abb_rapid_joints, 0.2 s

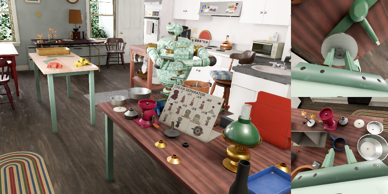R joints 80 -12 -15 71 105 141 -17, 699 -138 314, 56 -32 -77, -50 -86 -1, 34. L joints 95 16 -96 105 112 -101 96, 437 16 88, 1 0 -100, -41 -91 0, 32. Torso joints 237. Base. Camera 2575 -248 709, -95 -1 -32, -2 100 4
T_ROB_R: MoveAbsJ [79.5,-12.5,-15.1,70.8,104.5,140.7,-16.7], vmax, fine, tool0;
T_ROB_R: g_MoveTo 34.0;
T_ROB_L: MoveAbsJ [95.3,16.1,-96.4,104.5,111.9,-100.8,96.3], vmax, fine, tool0;
T_ROB_L: g_MoveTo 32.2;
Set_torso [236.7];
Set_base [0.0,0.0,0.0];

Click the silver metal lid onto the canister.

T_ROB_R: MoveAbsJ [79.6,-12.5,-15.1,70.5,104.6,140.4,-16.5], vmax, fine, tool0;
T_ROB_L: MoveAbsJ [95.3,16.1,-96.4,104.4,111.9,-100.8,96.2], vmax, fine, tool0;
T_ROB_L: g_MoveTo 22.3;
Set_base [6.5,51.3,-6.9];
